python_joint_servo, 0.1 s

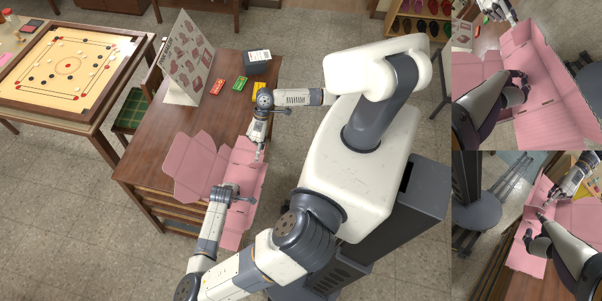R joints 6 42 -25 103 68 -80 -74, 379 -240 868, 3 -14 -99, -15 98 -14, 1, tips 33 78 94, 26 147 93, 5 40 64, -10 38 59, -22 37 55. L joints 37 38 -82 108 41 -52 3, 356 52 842, -7 15 -99, -35 92 17, 0, tips 33 -78 95, 29 -109 122, 5 -40 64, -10 -37 59, -22 -38 54. Torso joints 850. Base. Camera 83 432 1965, 32 -44 -84, -86 -50 -7
right.servo_j([0.109, 0.739, -0.441, 1.798, 1.191, -1.401, -1.297])
right.gripper.move(0.001)
right.move_thumb(0.033, 0.078, 0.094)
right.move_index(0.026, 0.147, 0.093)
right.move_middle(0.005, 0.040, 0.064)
right.move_ring(-0.010, 0.038, 0.059)
right.move_little(-0.022, 0.037, 0.055)
left.servo_j([0.637, 0.655, -1.433, 1.885, 0.715, -0.905, 0.061])
left.gripper.move(0.000)
left.move_thumb(0.033, -0.078, 0.095)
left.move_index(0.029, -0.109, 0.122)
left.move_middle(0.005, -0.040, 0.064)
left.move_ring(-0.010, -0.037, 0.059)
left.move_little(-0.022, -0.038, 0.054)
torso.move(0.850)
base.move(0.000, 0.000, 0.000)

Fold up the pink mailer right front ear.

right.servo_j([0.125, 0.689, -0.502, 1.808, 1.138, -1.402, -1.279])
right.gripper.move(0.000)
right.move_index(0.026, 0.145, 0.095)
right.move_ring(-0.010, 0.038, 0.058)
left.servo_j([0.640, 0.634, -1.441, 1.863, 0.709, -0.935, 0.068])
left.move_thumb(0.033, -0.078, 0.094)
left.move_index(0.029, -0.113, 0.120)
left.move_middle(0.005, -0.041, 0.064)
